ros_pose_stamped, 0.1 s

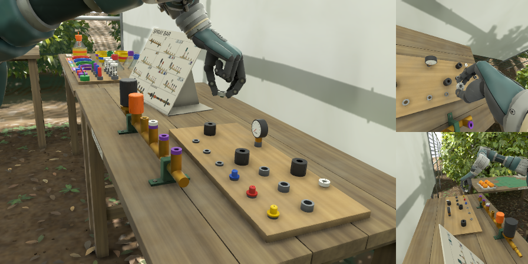R 533 -173 188, 0 -1 -100, 74 -67 1, 15, tips 14 31 124, 24 59 125, 6 62 125, -10 42 57, -22 41 51. Base. Camera 94 -815 369, 48 81 -34, 87 -49 4
pose: {position: {x: 0.5326, y: -0.1735, z: 0.1878}, orientation: {x: 0.914, y: 0.405, z: 0.000, w: 0.003}}
gripper: {position: 0.0150}
thumb: {thumb_x: 0.0144, thumb_y: 0.0306, thumb_z: 0.1243}
index: {index_x: 0.0240, index_y: 0.0591, index_z: 0.1255}
middle: {middle_x: 0.0061, middle_y: 0.0620, middle_z: 0.1251}
ring: {ring_x: -0.0102, ring_y: 0.0417, ring_z: 0.0566}
little: {little_x: -0.0216, little_y: 0.0409, little_z: 0.0514}
base: {forward: 0.0000, left: 0.0000, turn_left: 0.000}

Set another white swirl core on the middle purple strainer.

pose: {position: {x: 0.4752, y: -0.1652, z: 0.1864}, orientation: {x: 0.929, y: 0.369, z: -0.004, w: 0.000}}
gripper: {position: 0.0000}
thumb: {thumb_x: 0.0154, thumb_y: 0.0389, thumb_z: 0.1223}
index: {index_x: 0.0233, index_y: 0.0555, index_z: 0.1249}
middle: {middle_x: 0.0060, middle_y: 0.0591, middle_z: 0.1240}
ring: {ring_x: -0.0105, ring_y: 0.0419, ring_z: 0.0562}
little: {little_x: -0.0216, little_y: 0.0419, little_z: 0.0504}
base: {forward: 0.0001, left: 0.0000, turn_left: 0.000}
